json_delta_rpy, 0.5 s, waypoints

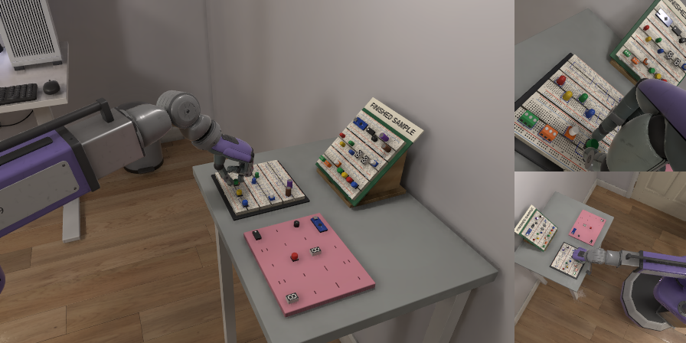R 594 377 846, 1 -1 -100, 96 29 0, 0, tips 16 36 122, 16 60 122, 7 34 80, -8 30 71, -18 31 64. Camera 597 -387 1379, 5 83 -56, 100 -7 -1

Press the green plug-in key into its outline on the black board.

{"arm": {"position": {"x": 0.4, "y": 0.7, "z": -6.6}, "rotation": {"roll": 0.1, "pitch": 0.0, "yaw": 0.0}, "thumb": {"thumb_x": 0.5, "thumb_y": 3.4, "thumb_z": -1.1}, "index": {"index_x": 0.3, "index_y": -2.3, "index_z": 0.0}, "middle": {"middle_x": 0.0, "middle_y": 0.1, "middle_z": -0.7}, "ring": {"ring_x": -0.2, "ring_y": -0.2, "ring_z": -1.1}, "little": {"little_x": 0.7, "little_y": 0.4, "little_z": 0.9}}}
